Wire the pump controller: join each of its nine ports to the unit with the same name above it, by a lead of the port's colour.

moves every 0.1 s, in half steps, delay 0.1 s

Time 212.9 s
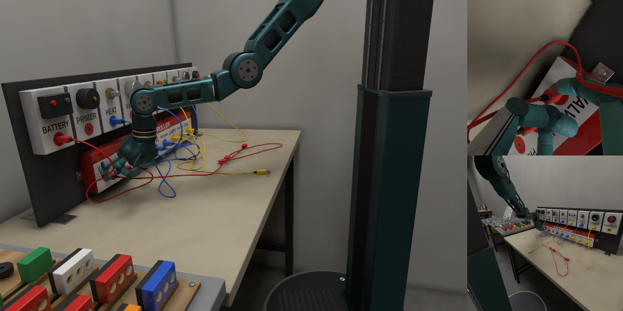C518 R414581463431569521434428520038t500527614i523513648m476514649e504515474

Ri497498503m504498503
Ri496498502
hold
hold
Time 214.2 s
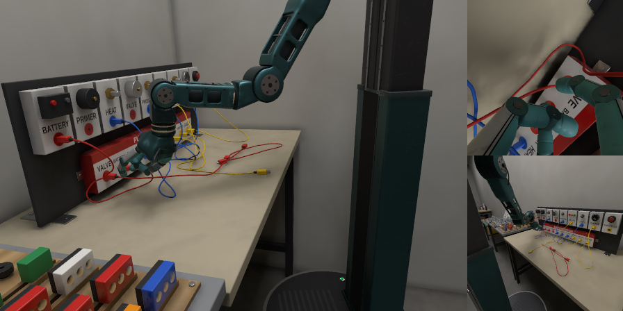C518 R433576459432569522434428522033t500527614i520512652m479512652e524528475

R602482517501516499500
R597486534500522500500
R592488548499528499500
R581492563500532500500
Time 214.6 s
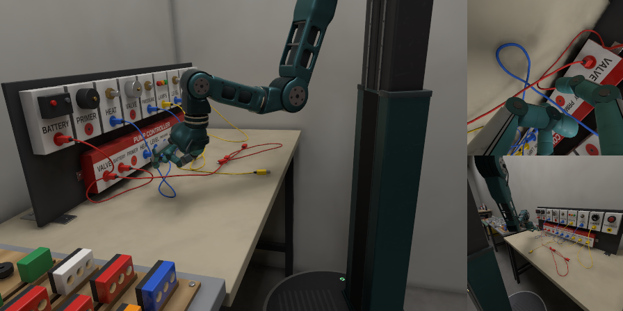C518 R455573463435570531437428530033t500527614i520512652m479512652e540535481

R570496574499534501500
R562500583500538503500
R556500589500538503500
R551500592500538503500
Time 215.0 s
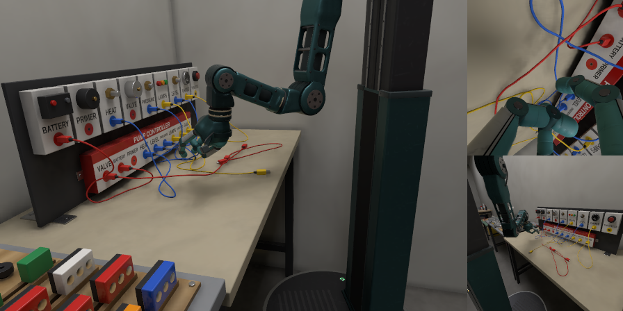C518 R470572480445569546448428546033t500527614i520512652m479512652e552537488

R547502593501540501500
R544502593500540500500
R541502596500540500500
R538502596500540500500
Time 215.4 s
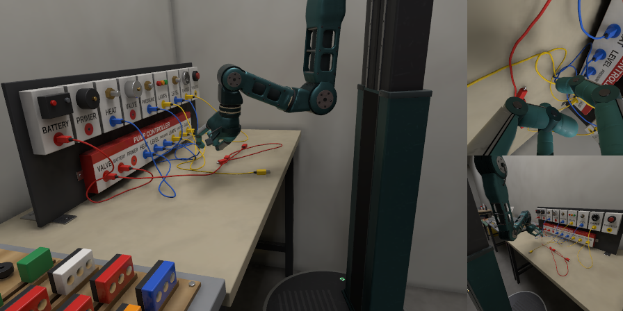C518 R480572501459569559464428559033t500527614i520512652m479512652e560538491

R535502597501540499500
R534502598501540499500
R536504599501540499500
R533504599501538499500
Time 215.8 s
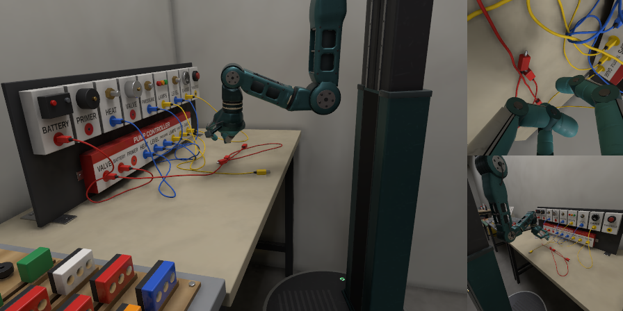C518 R489573522479570569482428567033t500527614i520512652m479512652e561538491

R533502599501538499500
R533502599500538500500
R533504599499538499500
R531506601499540499500
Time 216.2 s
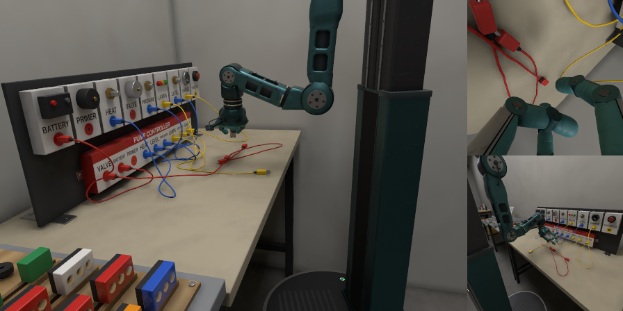C518 R497574544499570571501429570033t500527614i520512652m479512652e556538493

R530508597500538497500
R525516584500532497500
R520522566499524499500
R513526539500514500500
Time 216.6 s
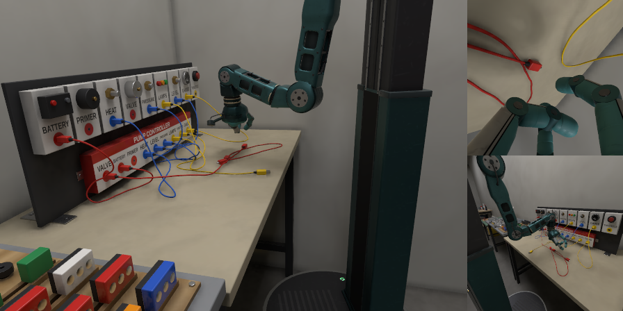C518 R503576563519571568518430569033t500527614i520512652m479512652e548537499

R505524515503506500500
R501514501
R500504497500500500500
hold
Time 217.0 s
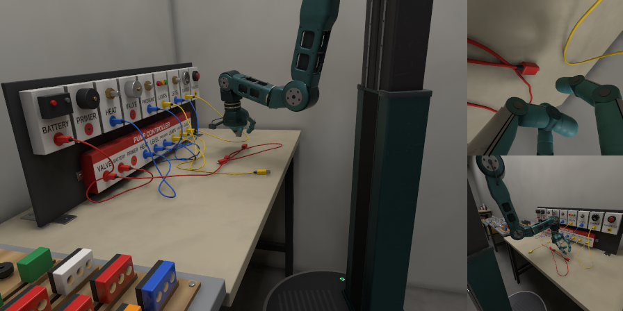C518 R505580566522570568521429567033t500527614i520512652m479512652e548537500

hold
R499508501
R499520501
R500534500500502500500
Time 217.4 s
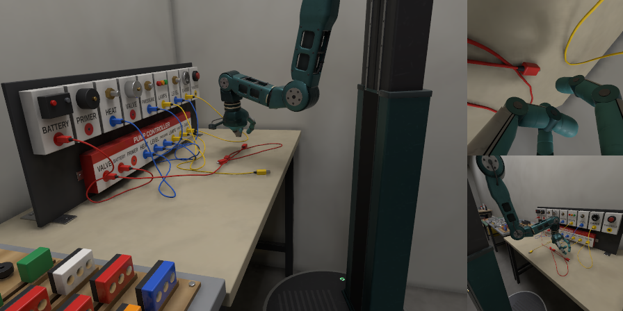C518 R504582566522571567521429567033t500527614i520512652m479512652e548537500

R501546501
R501548501
R500542500
R500530500499502501500
